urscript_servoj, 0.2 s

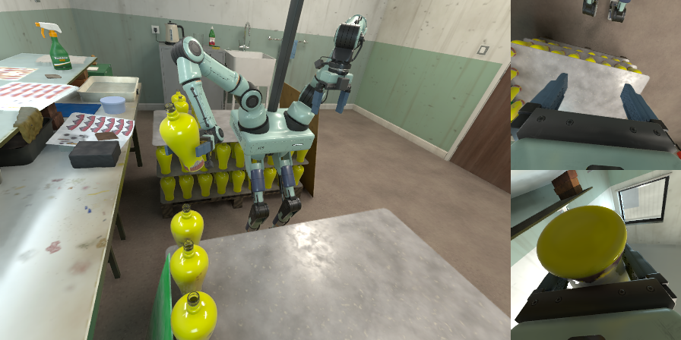R joints 87 32 49 135 -22 -92 -19, 316 -509 192, 79 -58 20, 55 82 17, 86. L joints -44 18 -1 87 -20 83 45, 299 -16 297, 0 0 -100, 0 100 0, 94. Torso joints 268. Camera 955 -576 544, -76 36 -54, 37 92 11
servoj([1.5257, 0.5642, 0.8611, 2.3621, -0.3879, -1.5987, -0.3340]) # right
rq_move(21) # right
servoj([-0.7723, 0.3139, -0.0253, 1.5163, -0.3576, 1.4433, 0.7890]) # left
rq_move(0) # left
set_torso([0.268])

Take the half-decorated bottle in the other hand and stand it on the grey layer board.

servoj([1.3603, 0.6705, 0.8125, 2.3882, -0.5310, -1.7102, -0.4756]) # right
rq_move(48) # right
servoj([-0.7755, 0.3339, -0.0202, 1.4549, -0.3519, 1.4567, 0.7816]) # left
